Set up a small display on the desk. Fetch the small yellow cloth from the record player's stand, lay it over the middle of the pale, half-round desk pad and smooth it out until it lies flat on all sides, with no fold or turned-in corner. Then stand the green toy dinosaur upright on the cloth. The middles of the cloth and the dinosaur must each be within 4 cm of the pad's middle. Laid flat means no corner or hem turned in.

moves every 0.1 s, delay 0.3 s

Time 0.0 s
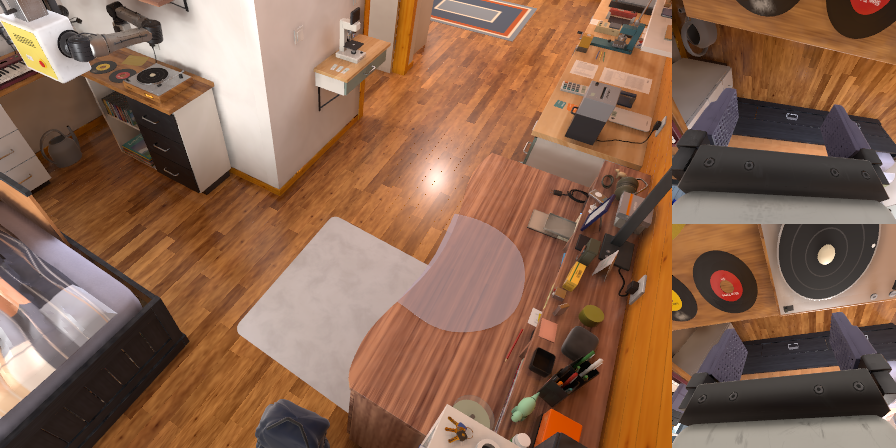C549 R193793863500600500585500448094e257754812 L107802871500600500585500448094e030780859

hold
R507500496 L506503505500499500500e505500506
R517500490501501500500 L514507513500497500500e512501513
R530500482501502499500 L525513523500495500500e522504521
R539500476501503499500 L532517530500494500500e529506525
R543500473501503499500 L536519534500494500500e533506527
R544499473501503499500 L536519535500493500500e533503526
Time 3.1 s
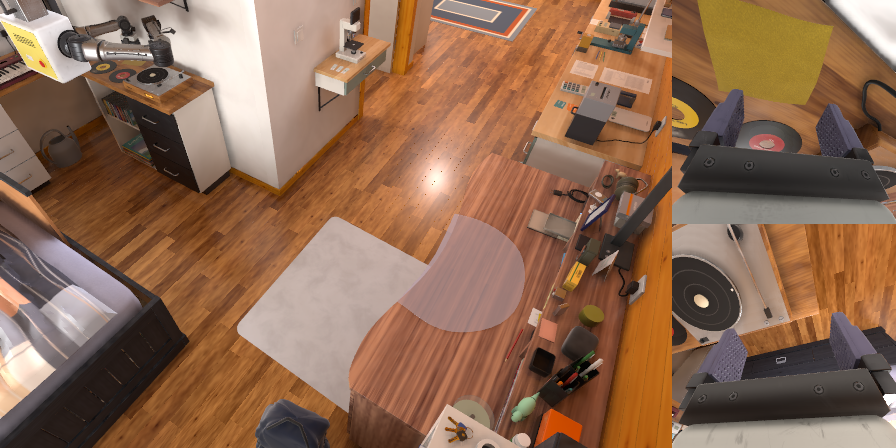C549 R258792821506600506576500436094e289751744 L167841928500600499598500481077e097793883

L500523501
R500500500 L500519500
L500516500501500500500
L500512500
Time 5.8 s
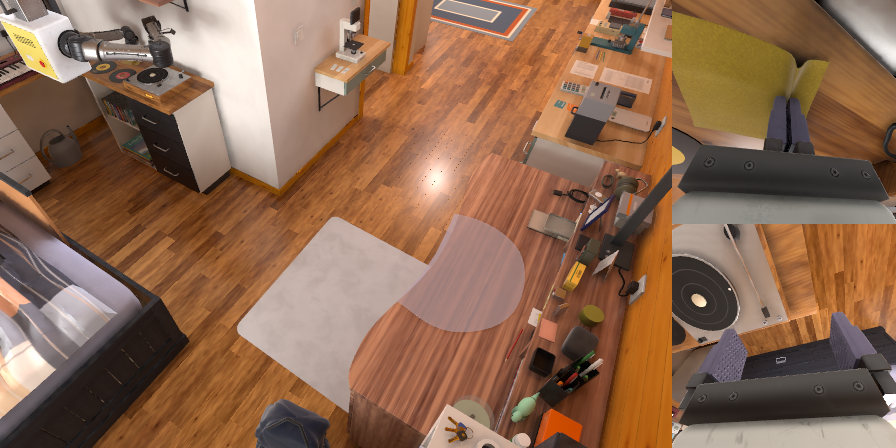C549 R259792818506600507576500435094e289750742 L164855931500600500598500481002e102797880

R516500449501503499500 L488449489
R516500449501503499500 L490453487
R516500450501503499500 L492459483500501500500
R516500450501503499500 L496468477499507500500
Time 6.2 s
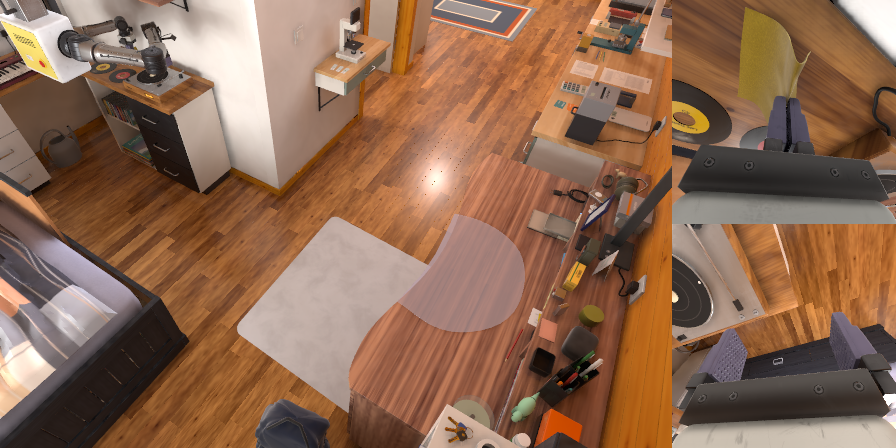C549 R265792800508599508574500432094e287748722 L160838929500600500598500481002e093793883

R516499450501503499500 L499474471499514500500
R516499450501503499500 L502481465499518501500e488492502
R516500450501503499500e461489450 L503487462500519501500e488488504
R516500450501503499500 L504490461500520500500e490491503
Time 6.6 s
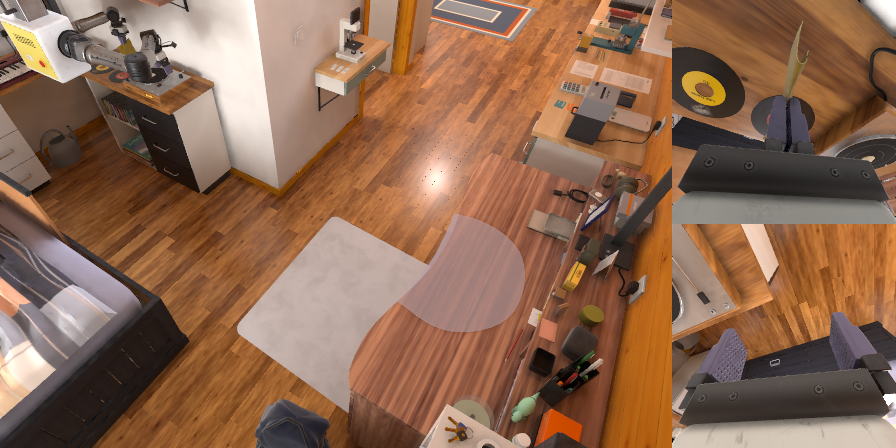C549 R271792779510599510571500429094e278743696 L157822921501600500597500475002e085789885

R515500452501503499500 L505491461499520500500e493491504
R513499459 L505492460499519500500e496489505
R511499470500502499500 L506492461499519500500e498490504
R506500484 L506491462500519500500e500488505
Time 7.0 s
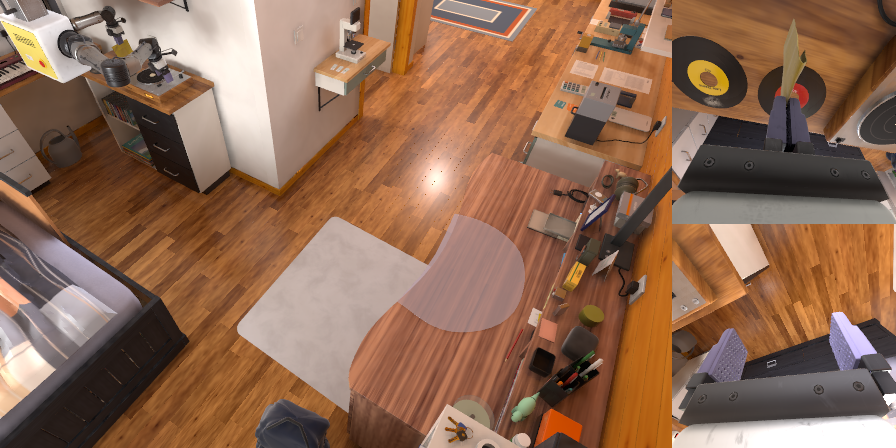C549 R277792758512599511568500426094e261738675 L158816905500600501587500450002e080785886

L505491461500519500500e503488506
L505491461499519500500e505490506
L505492462499519500500e507489506
L504493468499516500500e508490505
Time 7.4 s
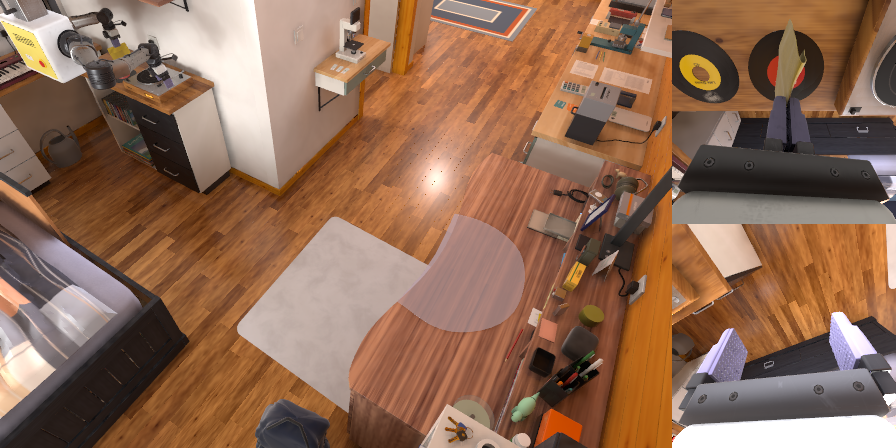C549 R281792747513599511566500425094e250735666 L160813889500600501570501429002e079781888

L503495476500512500500
R500500500 L502497487499507500500
hold
hold
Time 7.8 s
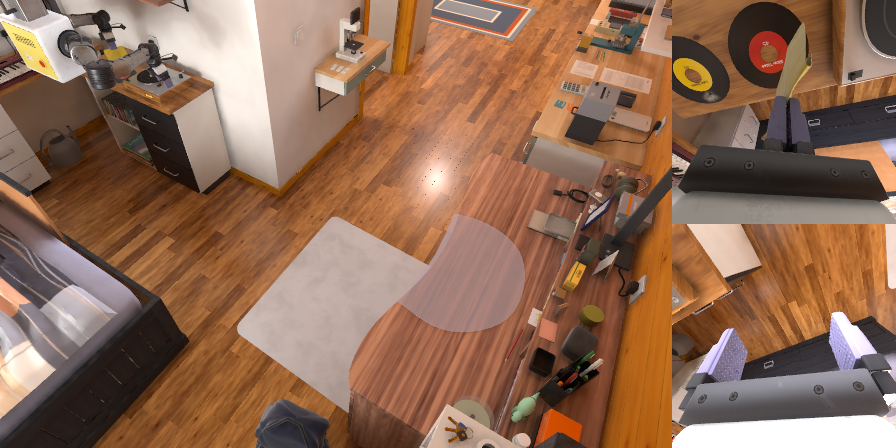C549 R281792748513599511566500425094e250735666 L161809874500600501549500413002e082776890

hold
hold
hold
hold
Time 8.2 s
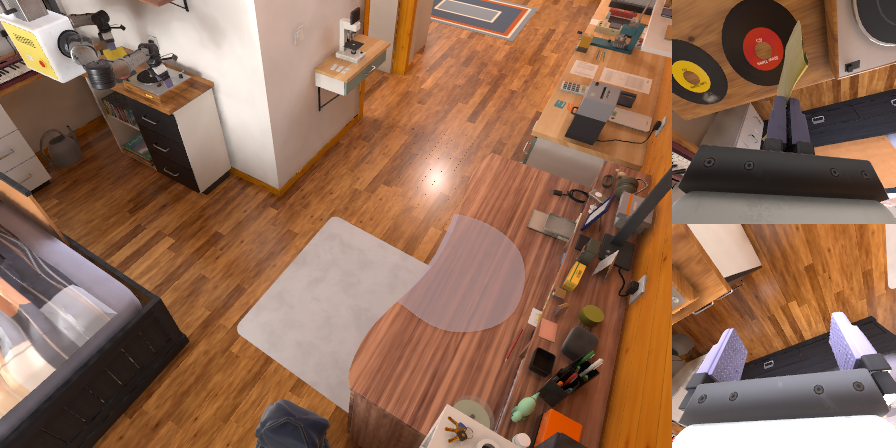C549 R281792748513599511566500425094e250735666 L162809873500600500547500412002e083777890

hold
hold
hold
hold
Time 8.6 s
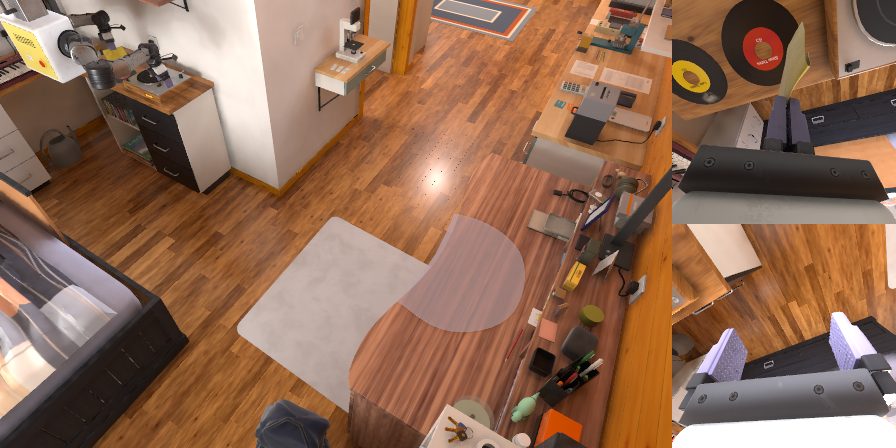C549 R281792748513599511566500425094e250735666 L162809873500600500547500412002e083777890

hold
hold
hold
hold
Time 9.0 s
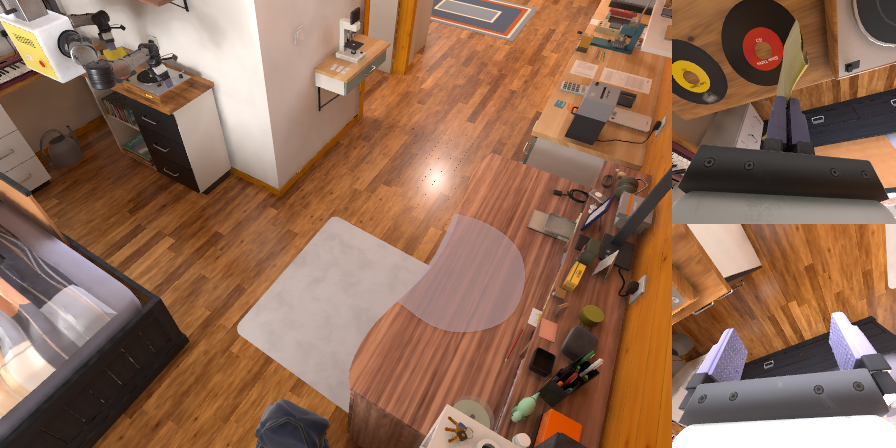C549 R281792748513599511566500425094e250735666 L162809873500600500547500412002e083777890

hold
B500499500
B500495498
B500490497
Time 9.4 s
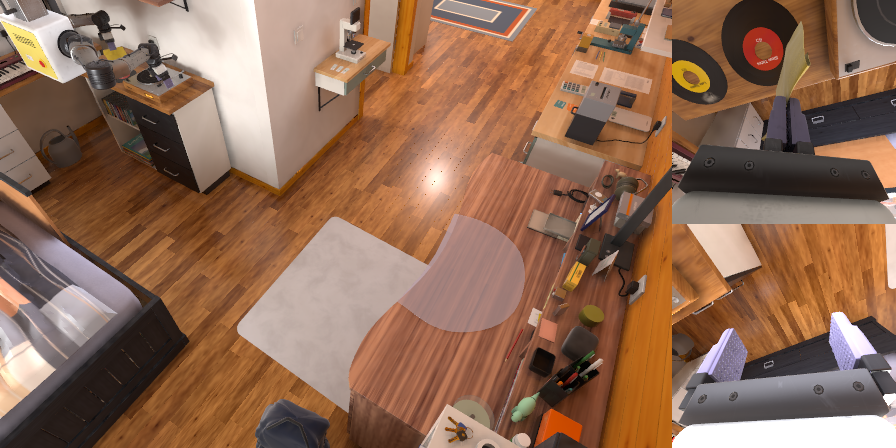C549 R281792748513599511566500425094e250735666 L162809873500600500547500412002e083777890

B500485495
B500480494
B499476492
B499471490
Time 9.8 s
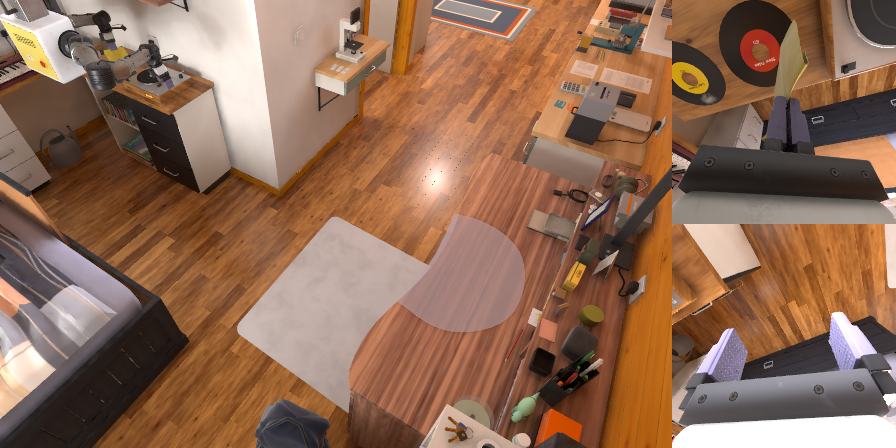C549 R283792746513599511565500424094e251735664 L164809871500600500547500412002e085777890

B500466489
B501461487
B501457486
B501453484
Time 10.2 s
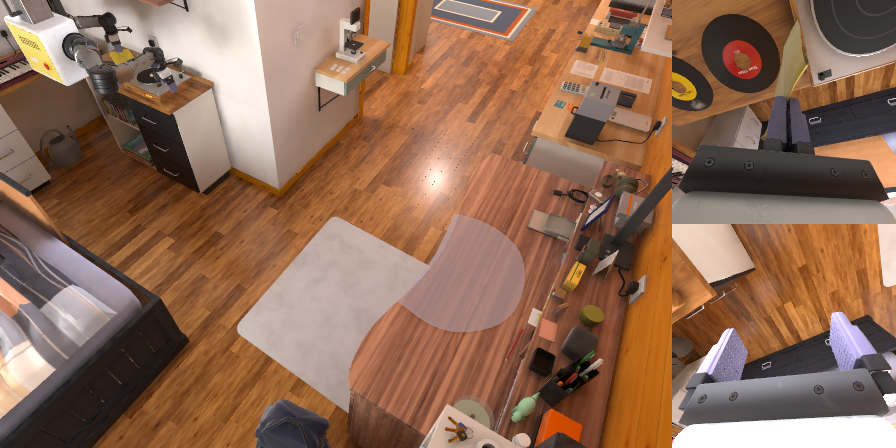C549 R291792736513599511564500423094e257735657 L175809865500600499545500411002e096777885

B502449484
B503445482
L501500500 B504441481
B505438480
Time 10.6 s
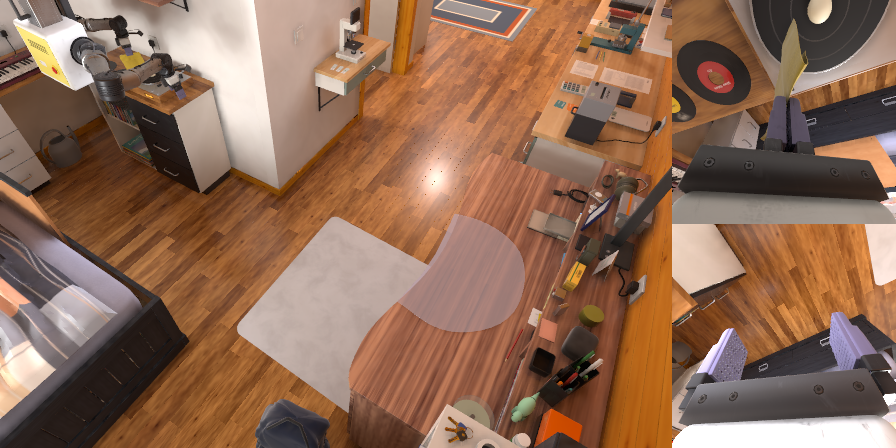C549 R305792721514599510560500420094e267735643 L196809854500600500541500409002e116777878

B506435479
B507432478
B508429477
B509428477
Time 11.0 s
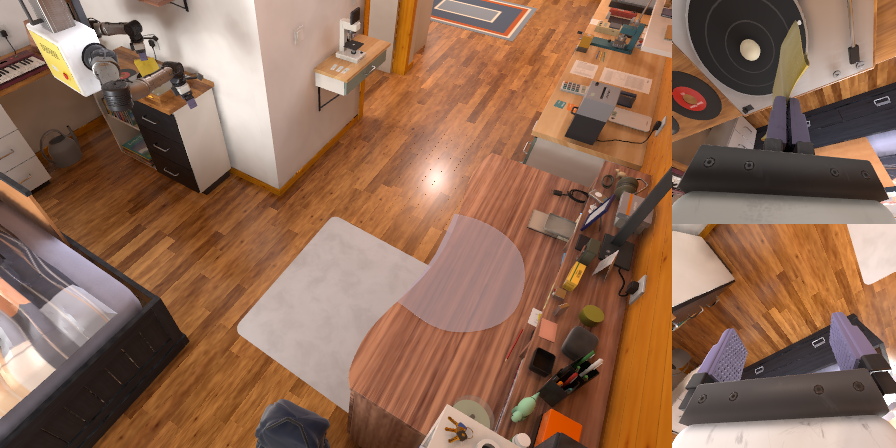C549 R327792697514599509555500417094e286735620 L226809837500600500535500406002e151777865

B511426476
B513425475
B515424475
B516423475
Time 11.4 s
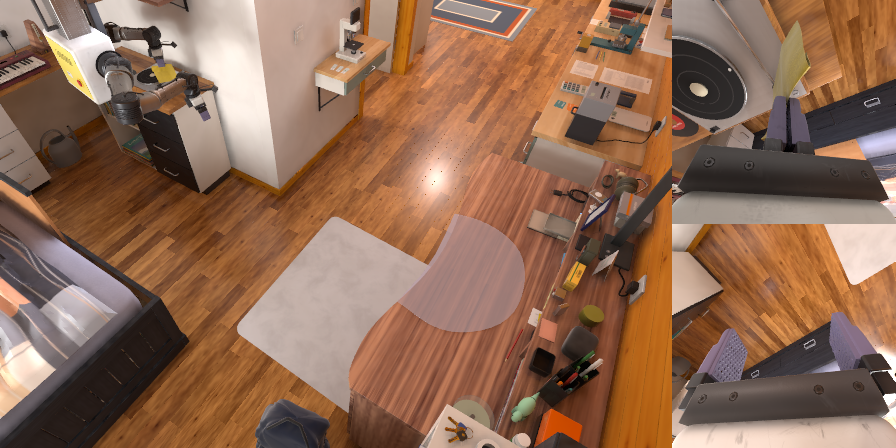C549 R347792675515599508550500414094e298735603 L254809820500600500530500404002e176777855

B517422475
B519423475
B520424475
B521425475
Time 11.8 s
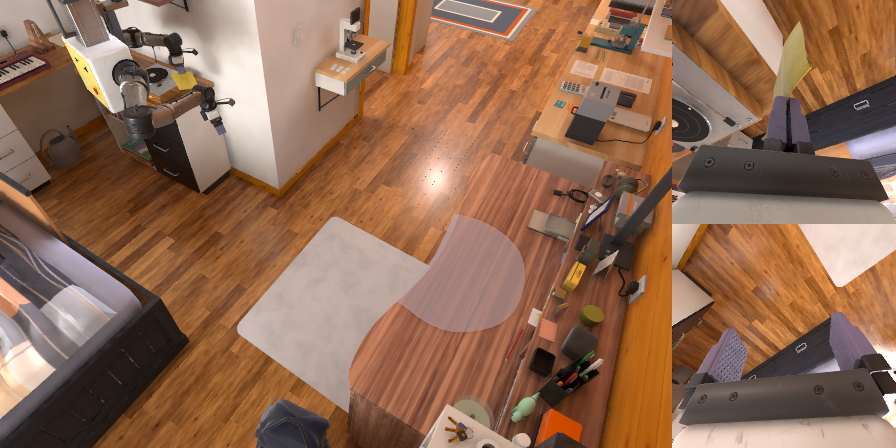C549 R371792648515599507544500410094e317735580 L289809800500600500523500403002e213777840

B523426475
B524427476
B524429476
B524432477
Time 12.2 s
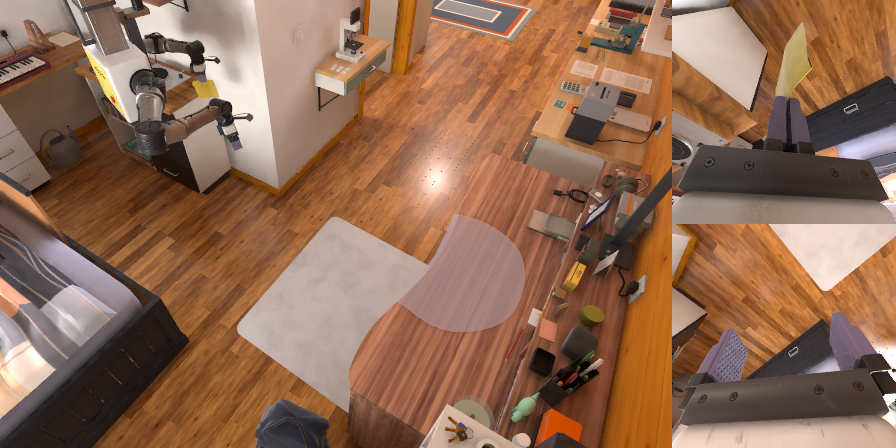C549 R394792621516599506537500407094e335735557 L323809778500600500516500401002e250777823

B525435477
B525438478
B525441479
B525444481
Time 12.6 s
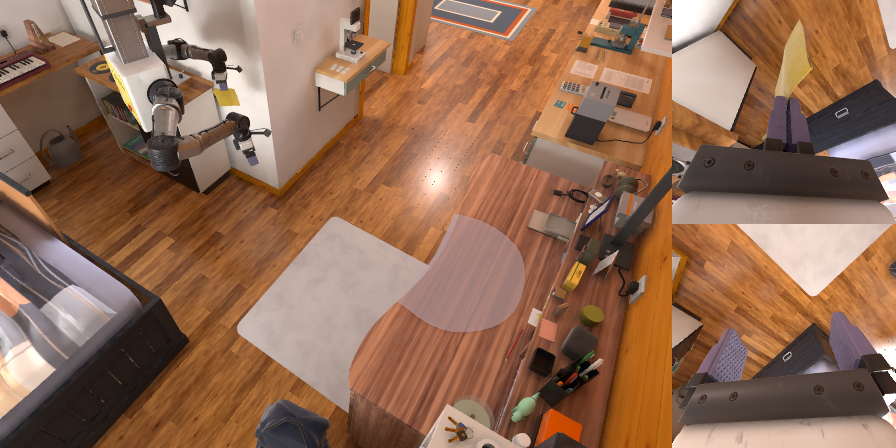C549 R415792596516599505531500405094e352735535 L355809758500600500509500400002e286777807

B524447482
B523451482
B522455483
B521459485
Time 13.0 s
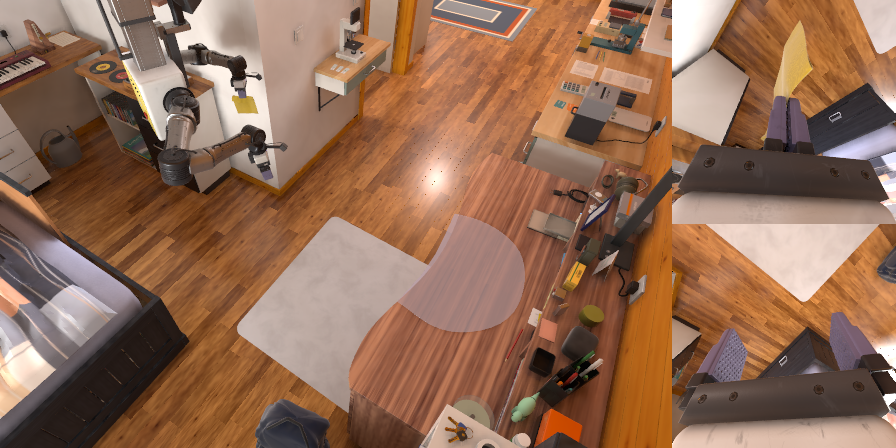C549 R433792575517599504525500403094e367735518 L383809740500600500503500400002e317777793

B519463487
B517467488
B515472489
B514476490
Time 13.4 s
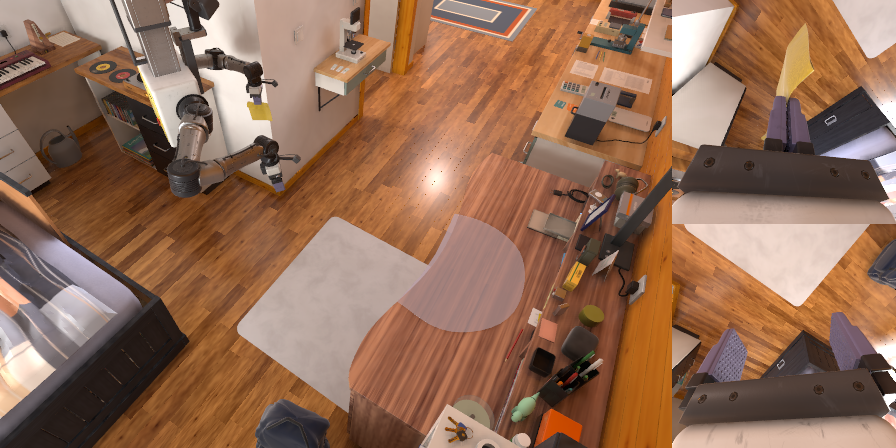C549 R447792558517599503521500402094e378735504 L404809726500600500498500400002e342777781

B512480492
B509484494
B506488496
B504493497
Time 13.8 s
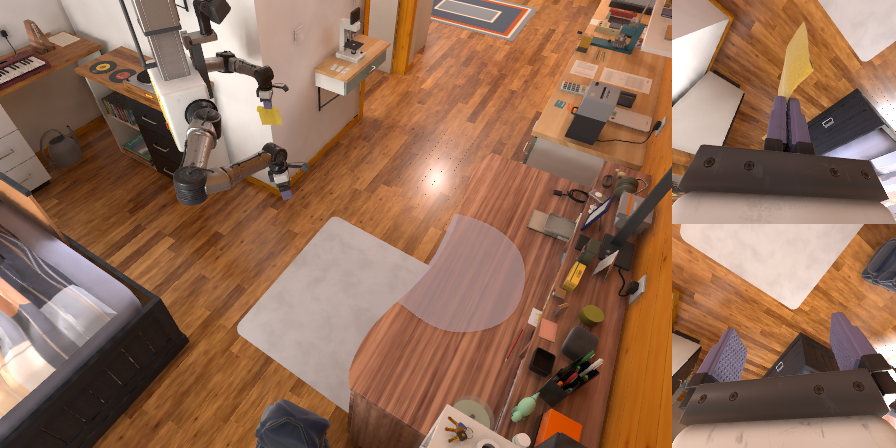C549 R455792548517599503518500402094e385735495 L417809717500600500495500400002e358777773

B502497499
B502497499
B503495498
B506490496
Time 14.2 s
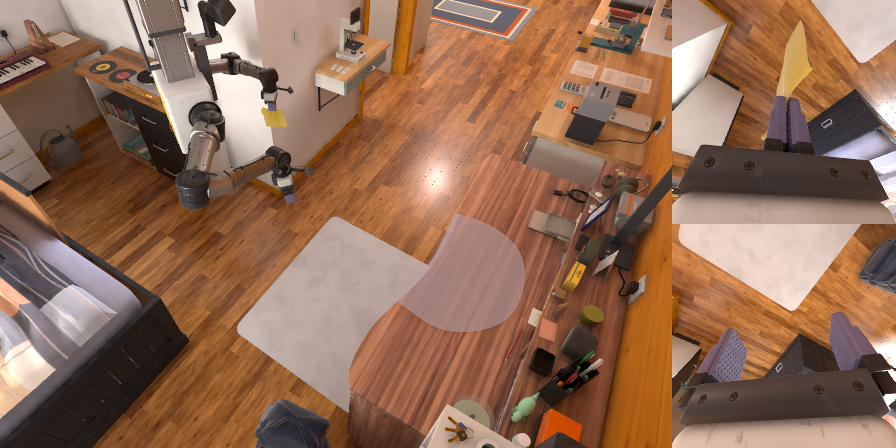C549 R458792544517599502517500401094e388735491 L423809713500600500494500400002e365777769

B509485495
B512481493
B514477492
B516473490
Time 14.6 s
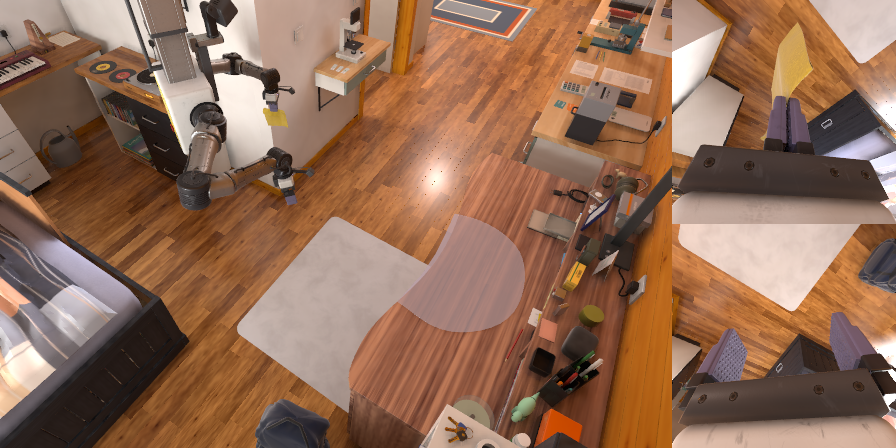C549 R460792541517599502516500401094e391735488 L426809710500600500493500400002e370777767

B519470489
B522466487
B524462486
B526459485
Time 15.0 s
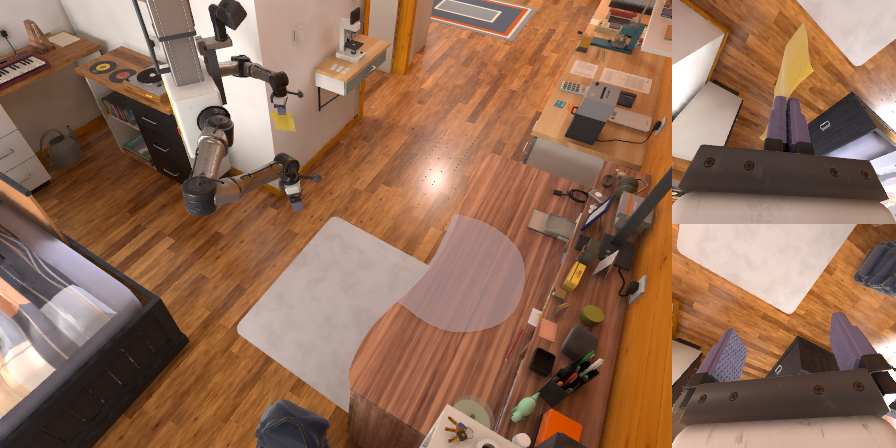C549 R467792533517599502513500401094e395735483 L437809703500600500491500400002e379777762

B529457484
B532454483
B535451482
B537449481
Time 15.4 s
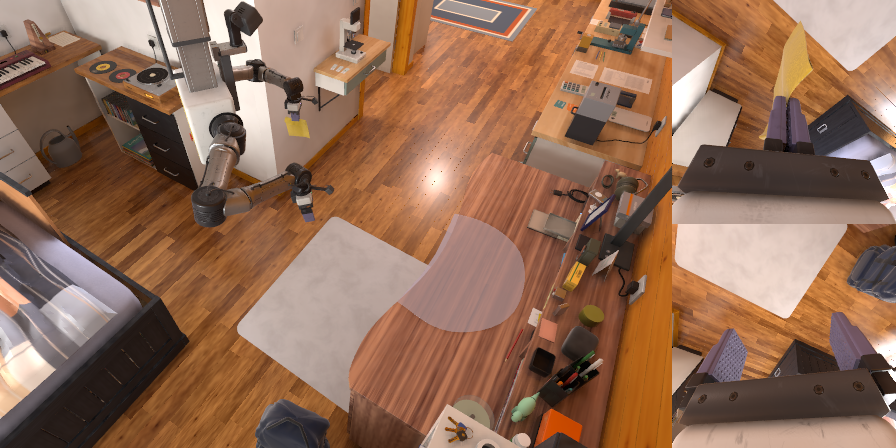C549 R481792516517599501509500400094e408735468 L459809687500600500486500401002e406777748

B540447480
B542446479
B544444478
B546443477
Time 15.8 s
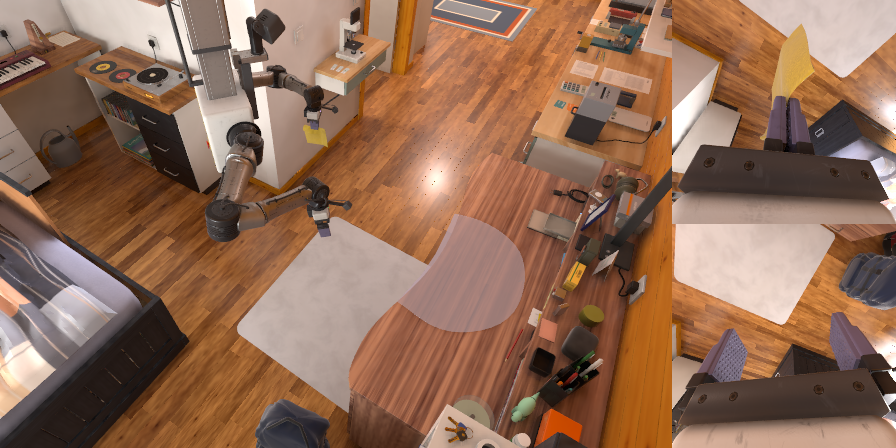C549 R495792499517599500504500400094e418735457 L481809671500600500482500402002e427777737

B549442477
B551442476
B553442476
B554443476
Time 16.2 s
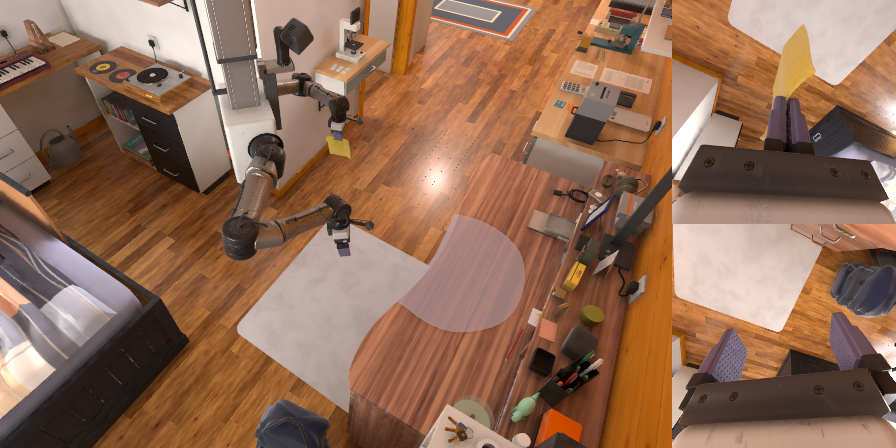C549 R514792477517599499498500400094e433735440 L511809650500600500475500403002e460777718

B555443476
B556444476
B557445476
B557447476
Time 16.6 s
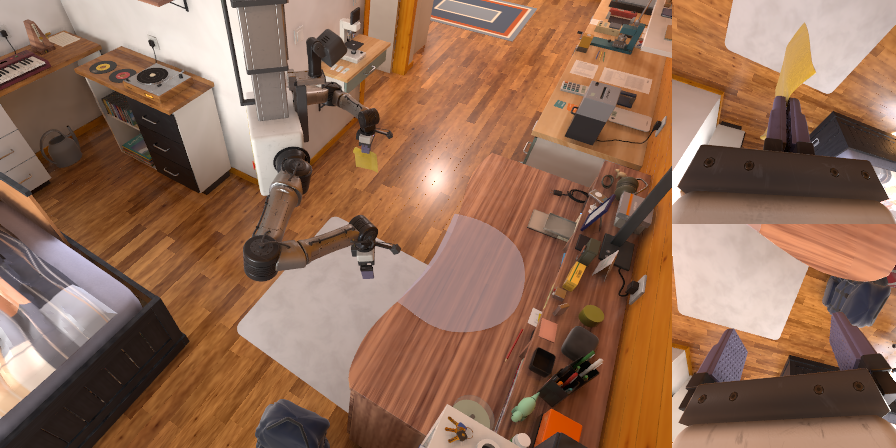C549 R534792454517599498491500400094e451735422 L543809626500600500469500405002e497777698

B557449476
B557451477
B557452478
B556454478
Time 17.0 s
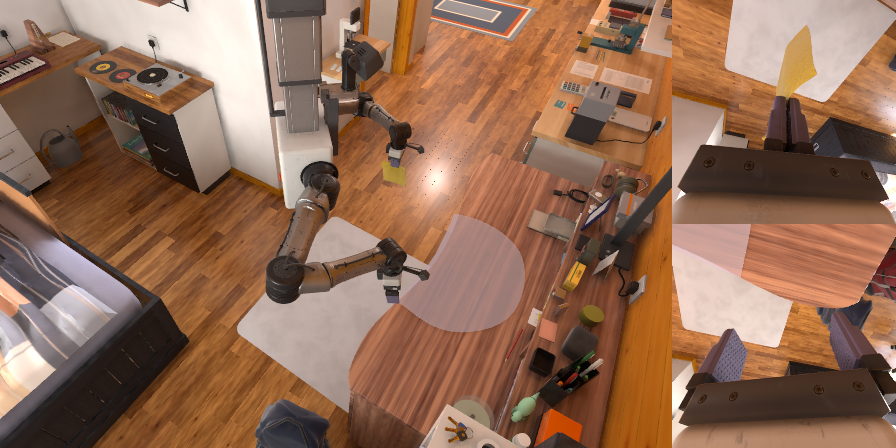C549 R555792428517599497483500401094e472735400 L578809599500600500461500408002e542777671

B555457478
B554460479
B552462480
B550464481
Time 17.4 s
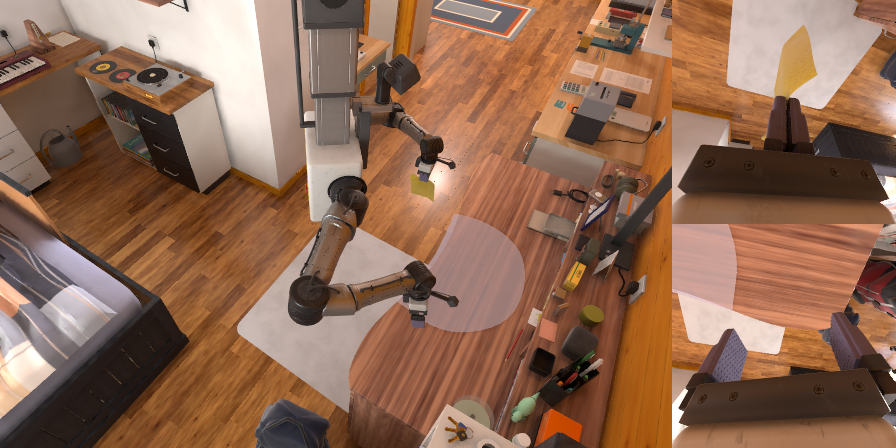C549 R571792409517599496477500403094e484735389 L603809579500600500456500410002e567777656

B548467482
B545470483
B542473484
B539475486
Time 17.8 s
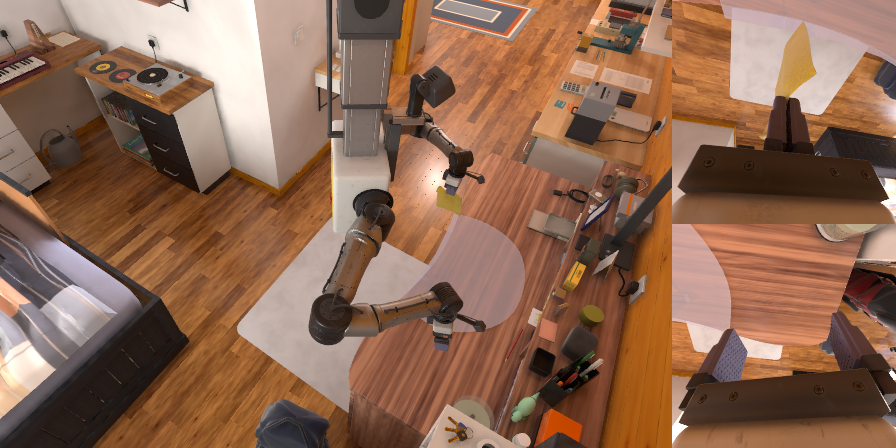C549 R586792391516599495472500404094e498735375 L627809559500600500451500413002e597777637

B535478487
B532481488
B529483489
B525485491
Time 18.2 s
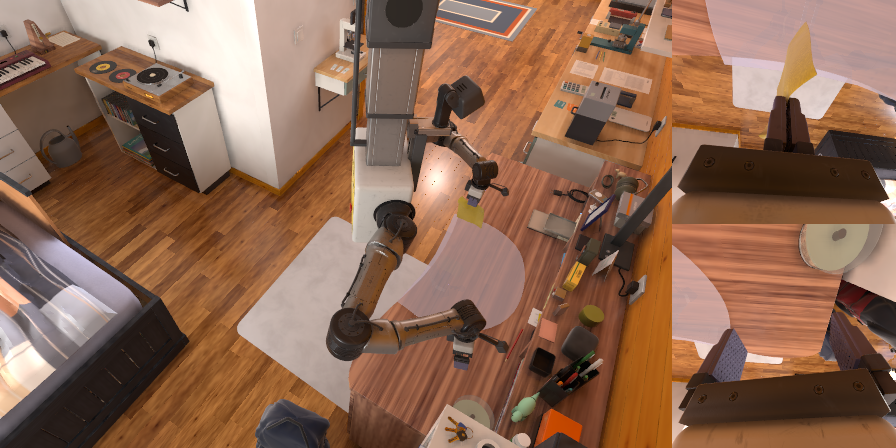C549 R599792376516599494467500405094e512735363 L648809542500600500447500415002e624777619

B520488493
B516491494
B512494495
B508496497
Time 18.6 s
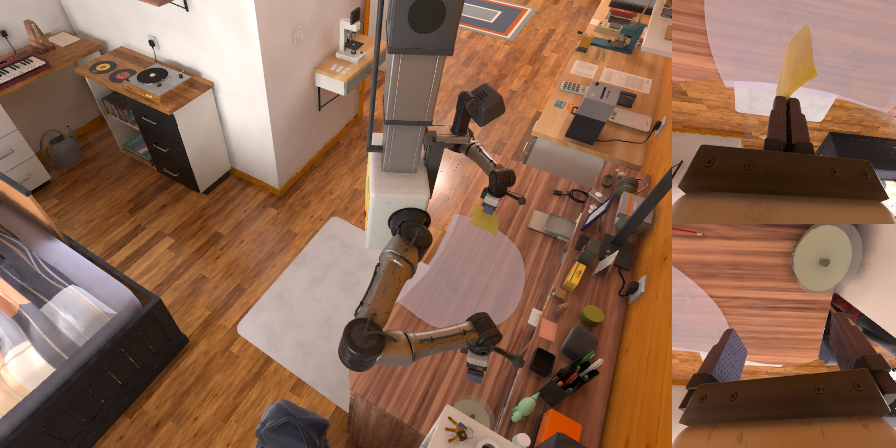C549 R605792368516599494465500406094e518735357 L660809532500600500445500417002e638777610

B504498499
hold
hold
hold
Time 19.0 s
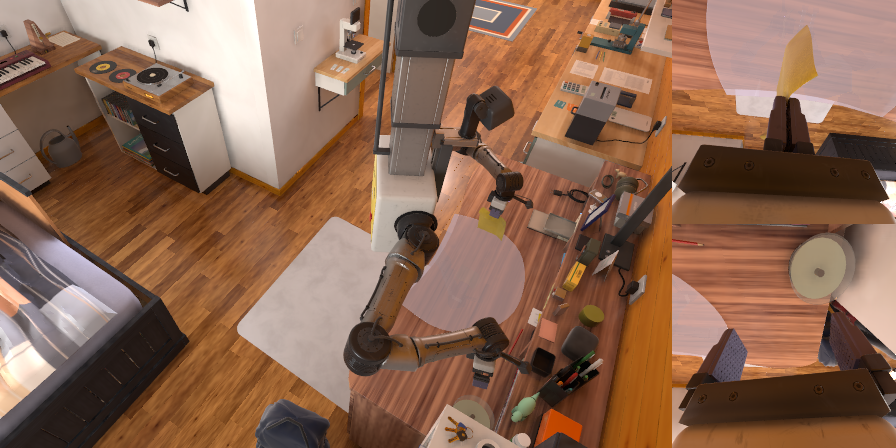C549 R608792366516599494464500407094e520735356 L663809529500600500444500417002e642777607

hold
hold
hold
hold
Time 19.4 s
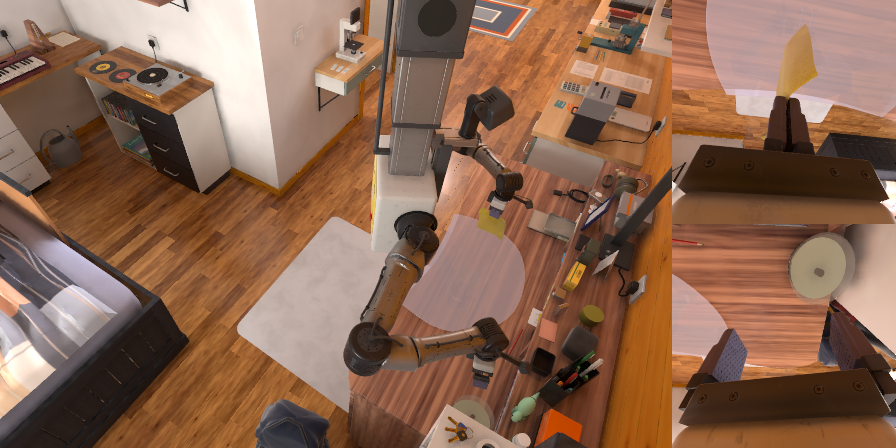C549 R607792366516599494464500407094e520735356 L663809529500600500444500417002e642777607

hold
L501511500
L502522501
L502534501500499500500
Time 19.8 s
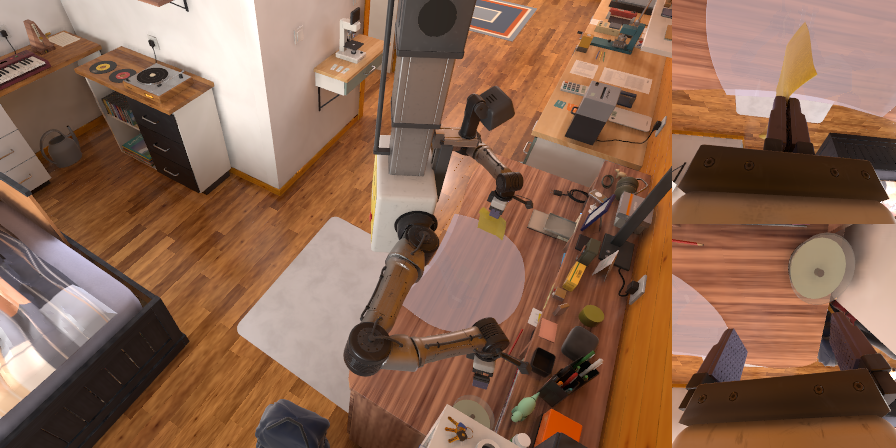C549 R607792366516599494464500407094e520735356 L663809529500600500444500417002e642777607

L504540501
L504544501500499500500
L504543501500499499500
L503536501
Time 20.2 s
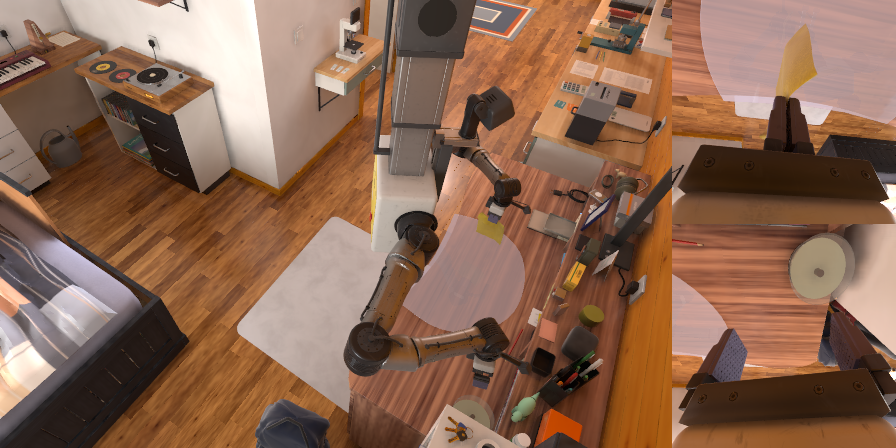C549 R607792366516599494464500407094e520735356 L664822530499600500445500417002e640782607

L502527501500499500500
L501515501
hold
hold
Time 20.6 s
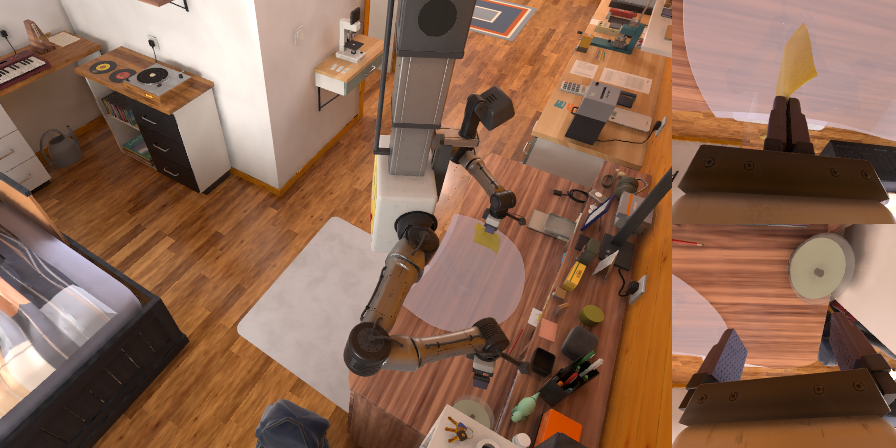C549 R607792366516599494464500407094e520735356 L665836530500600500446500416002e637787607

hold
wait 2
L495506492
L490514483
L484522473
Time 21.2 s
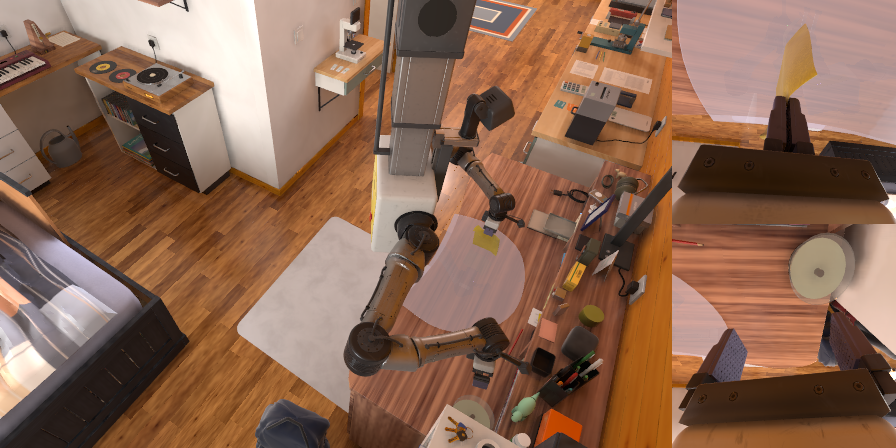C549 R607792366516599494464500407094e520735356 L666838530500600500446500416002e636789606

L481525468
L479527466
L479527466e501520472
L479525466e500518472
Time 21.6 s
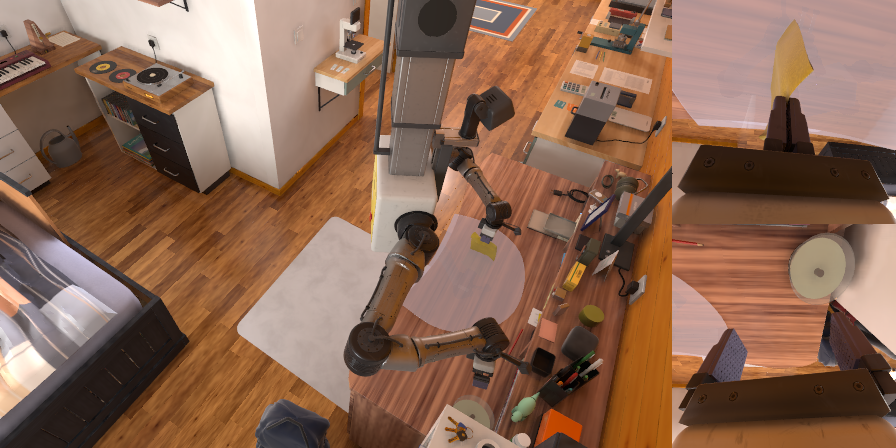C549 R607792366516599493464500407094e520735356 L660846521500600500446500416002e637795599

L479521467e499518472
L479517467
L480514468
L483510472
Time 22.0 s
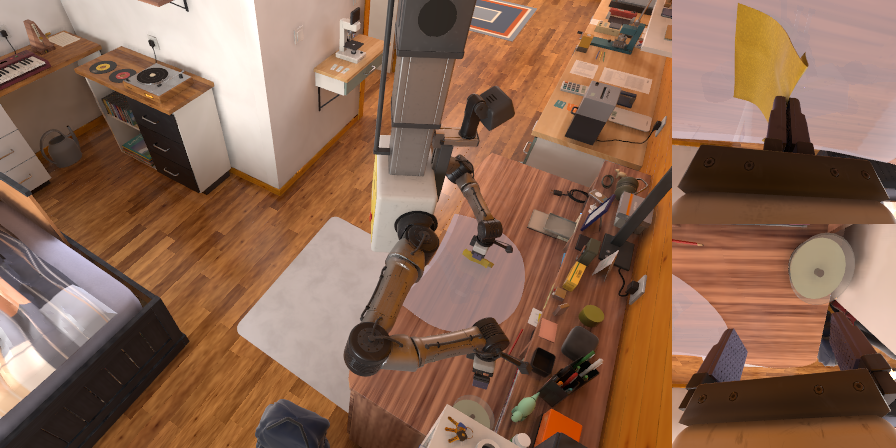C549 R608792366516599493464500407094e520735356 L651856507500600500446500416002e636803587

L488509480
L494509492
L501511502
L504512507
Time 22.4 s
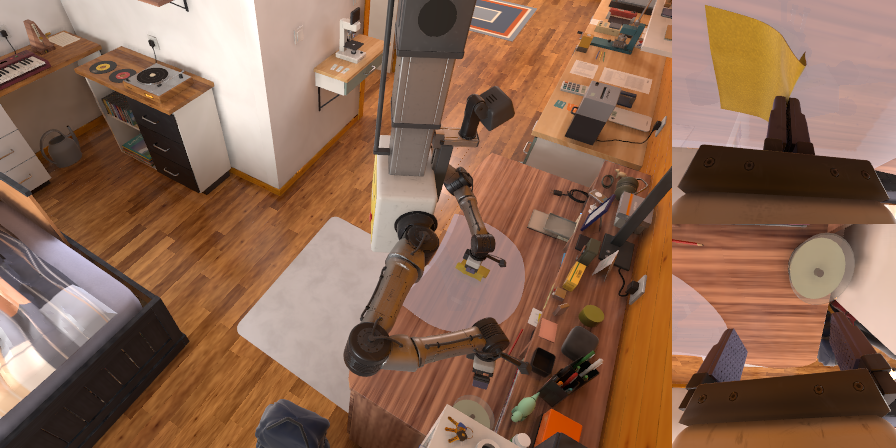C549 R607792366516599493464500407094e520735356 L644861496500600500446500416002e635808578

L504512507
L503511504
L502511503
L501510502
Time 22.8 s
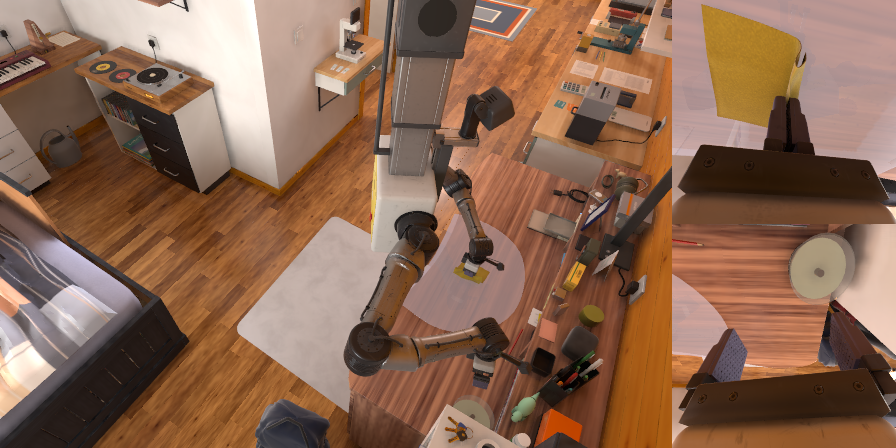C549 R608792366516599494464500407094e520735356 L644865497500600500446500416002e634810577

L500509502
L500506501
hold
hold
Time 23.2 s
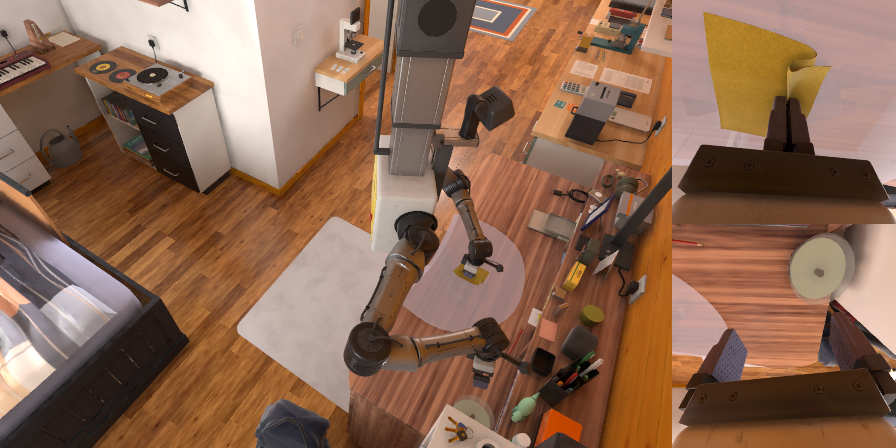C549 R607792366516599494464500407094e520735356 L645870498500600500446500416002e633811578

L500502500500500500512
L500500500
hold
L500499500
L500498500
L500496500
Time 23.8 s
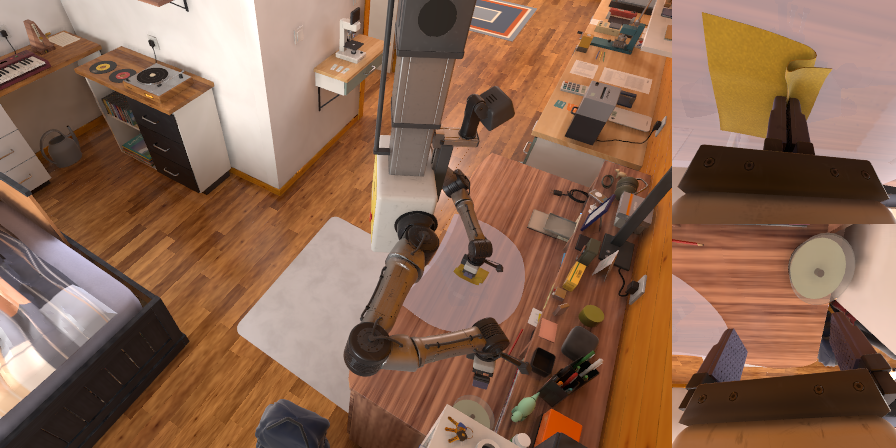C549 R607792366516599494464500407094e520735356 L645870498500600500446499416010e633811578

L500488500
L499479501500500499540
L497471505500500500540e507490508
L492467509500500500540e507488512
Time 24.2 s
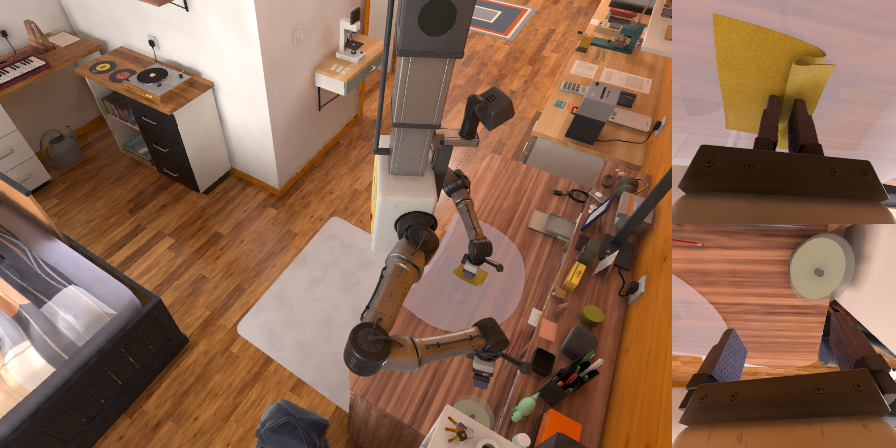C549 R607792366516599494464500407094e520735356 L645868498500600500446499416014e633811578

L488462514500500500540
L485459517500500500540
L487464515501500500540
L491472511501500500535
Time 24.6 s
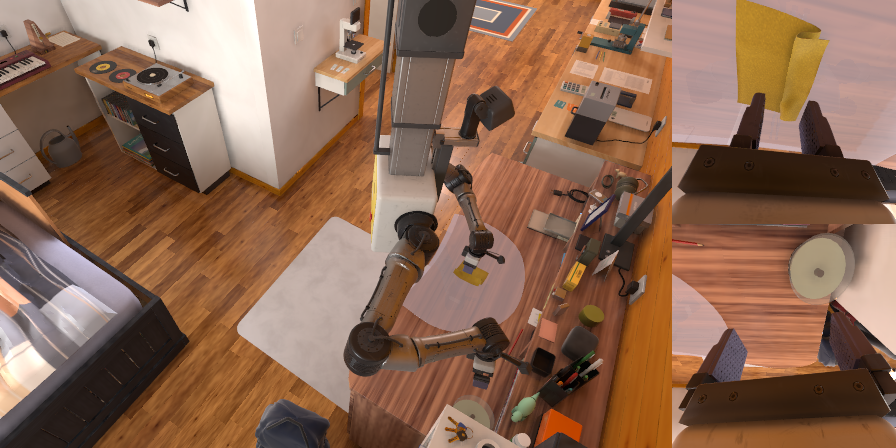C549 R608792366516599494464500407094e520735356 L643856501500600499446500416045e635807581

L495485506
L498495502500500501500
hold
hold
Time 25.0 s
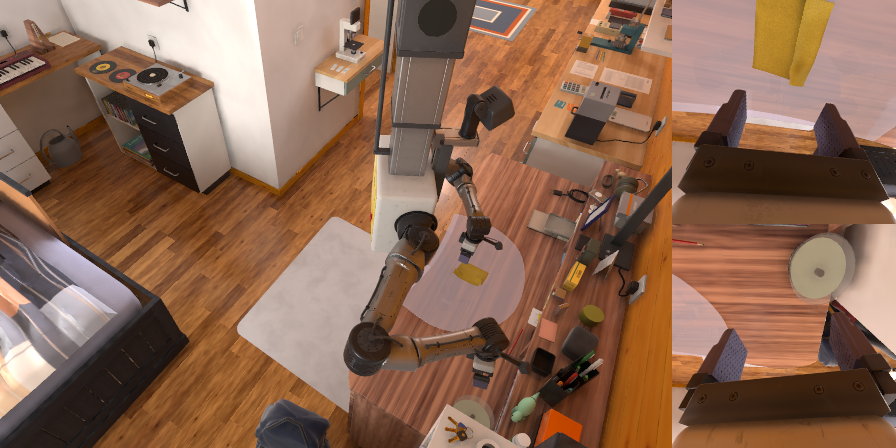C549 R607792366516599494464500407094e520735356 L638842506501600500446500416081e636803587

L504507494500500500460
L509515489500500500460
L511519485500500500460
L511519485500500500460
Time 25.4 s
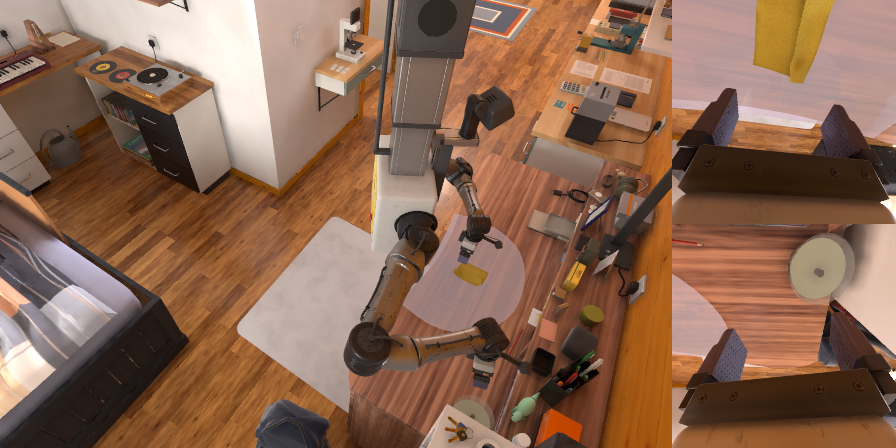C549 R607792366516599494464500407094e520735356 L639843506500600500446500416094e636803587

L511519486500500500460
L511519486500500500460
L511518486
L510518487
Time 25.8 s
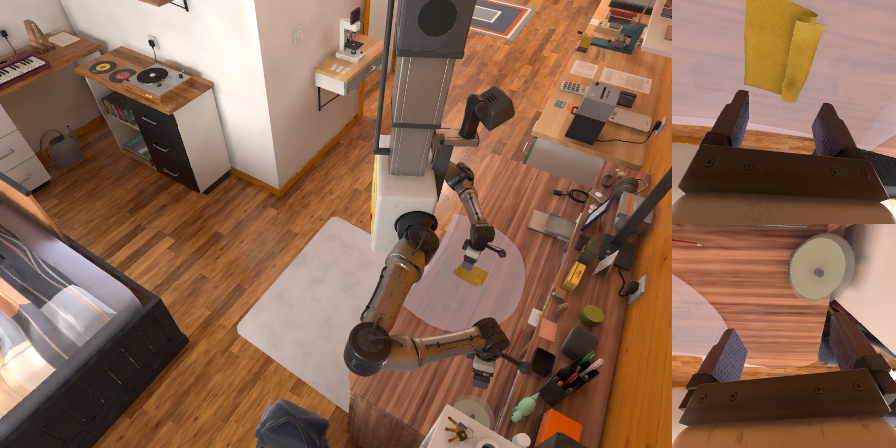C549 R607792366516599493464500407094e520735356 L643850500500600500446500416067e637805583

L508518490
L506518494
L503518497e499503496
L501518499
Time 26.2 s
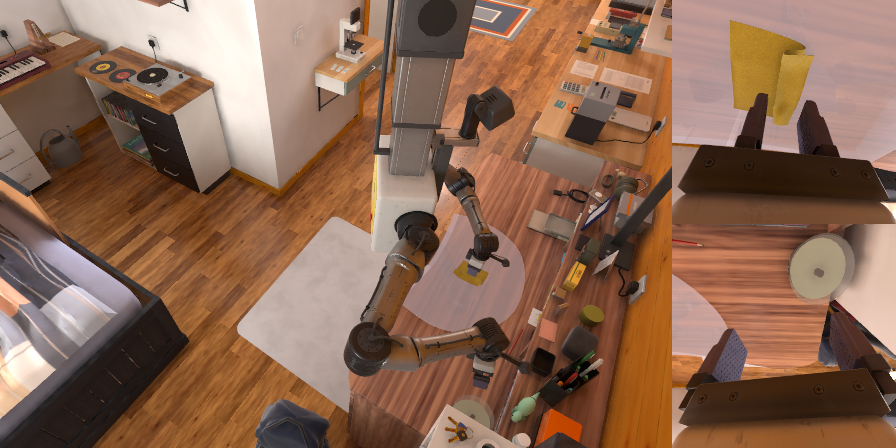C549 R608792366516599493464500407094e520735356 L647859494499600500446500416032e637808575

L500517500
L499515500
L500513500
L500511500
